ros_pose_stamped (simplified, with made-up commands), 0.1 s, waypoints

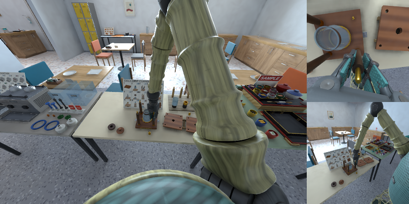R 617 -287 136, -1 -1 -100, -81 -58 1, 21. Base. Head -27 41. Camera 126 -37 772, 67 -34 -65, -45 -89 0
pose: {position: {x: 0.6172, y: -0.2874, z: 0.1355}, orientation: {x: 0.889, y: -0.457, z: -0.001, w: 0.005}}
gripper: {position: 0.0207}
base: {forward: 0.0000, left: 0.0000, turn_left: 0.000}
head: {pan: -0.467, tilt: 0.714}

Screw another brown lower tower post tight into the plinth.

pose: {position: {x: 0.6169, y: -0.2877, z: 0.1355}, orientation: {x: 0.906, y: -0.423, z: 0.000, w: 0.006}}
gripper: {position: 0.0000}
head: {pan: -0.462, tilt: 0.715}
